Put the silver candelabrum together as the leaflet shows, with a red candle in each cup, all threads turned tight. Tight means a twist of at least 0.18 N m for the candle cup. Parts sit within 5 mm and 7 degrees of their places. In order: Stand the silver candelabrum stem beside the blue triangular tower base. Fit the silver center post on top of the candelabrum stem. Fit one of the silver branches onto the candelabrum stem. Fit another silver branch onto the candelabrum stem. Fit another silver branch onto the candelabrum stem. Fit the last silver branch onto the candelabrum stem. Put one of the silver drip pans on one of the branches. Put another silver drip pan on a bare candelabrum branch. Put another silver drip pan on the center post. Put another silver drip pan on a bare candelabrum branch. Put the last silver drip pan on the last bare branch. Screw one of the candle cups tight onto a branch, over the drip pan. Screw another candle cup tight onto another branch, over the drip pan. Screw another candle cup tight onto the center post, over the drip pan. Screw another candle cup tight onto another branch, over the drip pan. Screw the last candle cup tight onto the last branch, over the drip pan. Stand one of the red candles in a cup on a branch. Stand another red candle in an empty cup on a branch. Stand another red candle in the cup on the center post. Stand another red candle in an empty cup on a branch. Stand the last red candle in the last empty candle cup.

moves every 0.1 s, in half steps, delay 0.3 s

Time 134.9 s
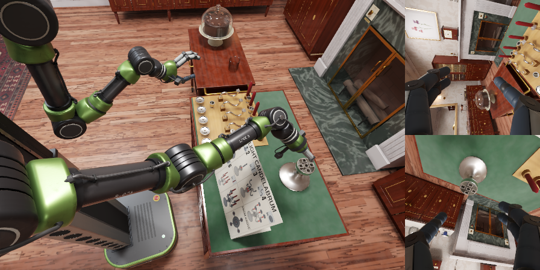C557 R596678350553583516445519581094t500444646i512554646m488555646e486626306 L489646429584518551484598491080t500549646i512452647m488452647e378654361

R495496496 L495498496
R495496496
hold
hold
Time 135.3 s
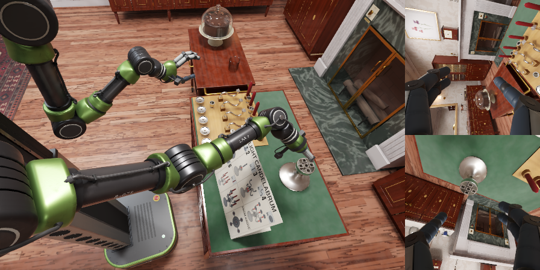C557 R596678350554583517445519581094t500444646i512554646m488555646e485627306 L489646429584518551485598491080t500549646i512452647m488452647e377654361

hold
R498498497
R498498494
B500500501
R499498491 B501500502
R498498489 B501500503
